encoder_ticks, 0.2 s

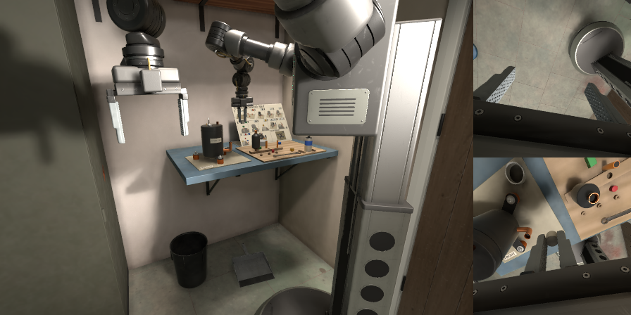R joints 111 -2 103 119 69 12 40, 385 -499 210, 0 0 -100, -92 -39 1, 18. L joints 135 44 -126 133 -67 22 -53, 402 300 283, 0 0 -100, -73 -69 0, 110. Torso joints 796. Base. Camera 145 687 356, 22 -93 -28, -97 -22 -3
3308,2022,3223,3407,2830,2186,2501,18,3587,2546,620,3562,1283,2294,1444,110,796,0,0,2048

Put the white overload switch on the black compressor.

3328,1954,3247,3338,2844,2227,2639,15,3587,2546,620,3562,1284,2294,1444,110,796,0,0,2048
